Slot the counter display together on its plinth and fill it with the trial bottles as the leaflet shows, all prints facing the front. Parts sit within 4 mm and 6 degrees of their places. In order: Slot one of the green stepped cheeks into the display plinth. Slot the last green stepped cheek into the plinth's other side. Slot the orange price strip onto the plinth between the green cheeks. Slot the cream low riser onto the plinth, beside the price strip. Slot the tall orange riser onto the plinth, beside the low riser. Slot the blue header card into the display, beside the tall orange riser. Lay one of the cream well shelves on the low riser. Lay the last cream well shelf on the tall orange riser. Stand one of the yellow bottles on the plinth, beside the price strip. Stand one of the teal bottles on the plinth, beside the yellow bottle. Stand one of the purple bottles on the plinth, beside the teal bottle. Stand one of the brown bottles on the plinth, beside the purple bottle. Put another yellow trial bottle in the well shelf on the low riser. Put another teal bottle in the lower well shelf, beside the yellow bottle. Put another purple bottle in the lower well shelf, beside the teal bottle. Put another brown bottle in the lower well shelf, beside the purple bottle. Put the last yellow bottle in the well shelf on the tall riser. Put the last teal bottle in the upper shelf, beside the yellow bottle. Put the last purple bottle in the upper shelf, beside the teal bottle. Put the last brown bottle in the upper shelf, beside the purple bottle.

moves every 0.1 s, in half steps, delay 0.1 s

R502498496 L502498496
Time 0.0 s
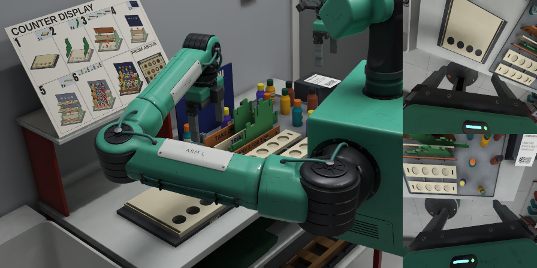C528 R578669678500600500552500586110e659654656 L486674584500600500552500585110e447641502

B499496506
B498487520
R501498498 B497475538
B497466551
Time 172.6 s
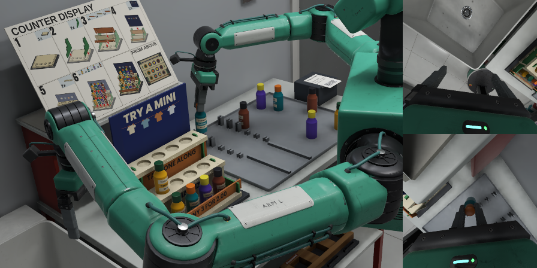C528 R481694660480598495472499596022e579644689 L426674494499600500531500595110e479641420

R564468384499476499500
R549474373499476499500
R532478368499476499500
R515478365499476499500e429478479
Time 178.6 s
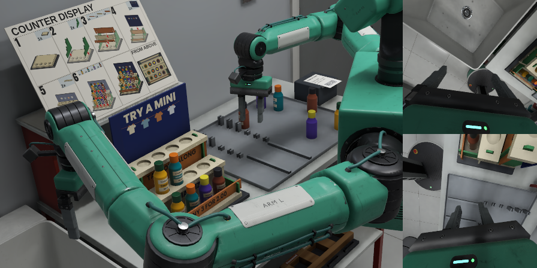C528 R519695635497600491407500536041e594645692 L426674494499600500531500595110e479640420

R603514589507480498500
R603516589507480498500
R603516589506482497500
R601516588506480497500
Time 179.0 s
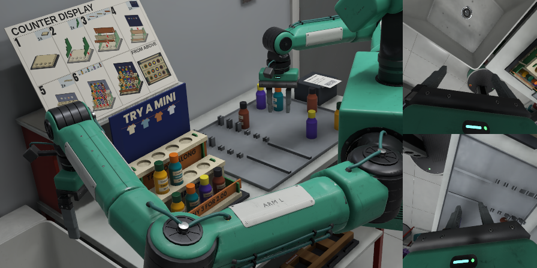C528 R542698654499600496402500522041e626649689 L426674494499600500531500595110e479640420

R598518585507480498500e615522452 Le499500501
R593520580507482498500e601522449
R575520566504486498500e578516456
R558522549503490500500e553506465
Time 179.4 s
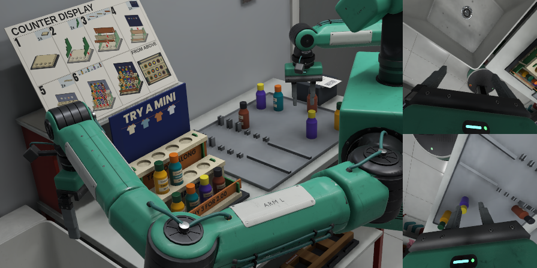C528 R562703672500600499400500508041e652654679 L426674494499600500531500595110e479640420

R529526528503494500500e525502482
R513528510
R503516500
hold
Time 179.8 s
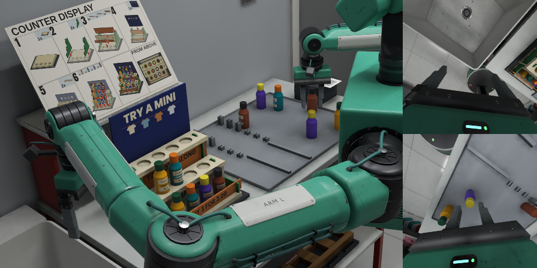C528 R568708677500600500400500504041e660655673 L426674494499600500531500595110e479640420

R501498499
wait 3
R500498497
R498498496
hold
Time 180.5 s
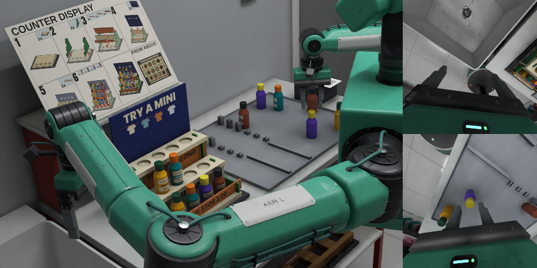C528 R568709677500600500400500504041e660655673 L426674494499600500531500595110e479640420

hold
hold
R501516496500502500500
R501532496501506501500
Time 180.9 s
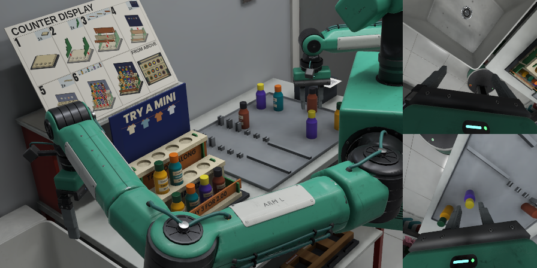C528 R567709677500600500400500505041e660655674 L426674494499600500531500595110e479640420

R501536496
R503532497500502500500
R501518499
hold
